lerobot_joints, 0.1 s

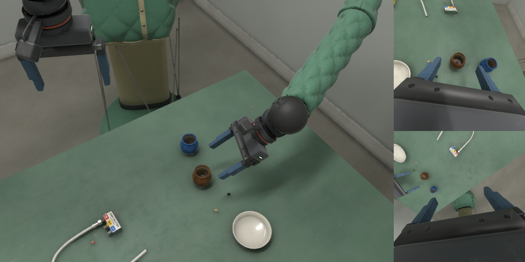R joints 117 34 -94 99 -67 97 -114, 737 -78 383, 0 0 -100, 0 -100 0, 110. L joints 99 59 -109 106 133 -47 -59, 760 212 97, 4 -74 -68, -100 -9 4, 83. Torso joints 557. Camera 1226 75 817, -61 10 -78, 14 99 2
{"right_j1.pos": 117.1, "right_j2.pos": 34.0, "right_j3.pos": -94.0, "right_j4.pos": 98.9, "right_j5.pos": -66.5, "right_j6.pos": 97.4, "right_j7.pos": -114.4, "right_grip.pos": 100, "left_j1.pos": 99.4, "left_j2.pos": 59.2, "left_j3.pos": -108.9, "left_j4.pos": 106.0, "left_j5.pos": 132.9, "left_j6.pos": -47.0, "left_j7.pos": -58.8, "left_grip.pos": 75, "t1.pos": 557.4}

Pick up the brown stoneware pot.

{"right_j1.pos": 117.1, "right_j2.pos": 34.1, "right_j3.pos": -94.0, "right_j4.pos": 98.9, "right_j5.pos": -66.5, "right_j6.pos": 97.4, "right_j7.pos": -114.4, "right_grip.pos": 100, "left_j1.pos": 95.4, "left_j2.pos": 58.3, "left_j3.pos": -106.2, "left_j4.pos": 104.7, "left_j5.pos": 135.1, "left_j6.pos": -47.0, "left_j7.pos": -65.8, "left_grip.pos": 75, "t1.pos": 557.4}
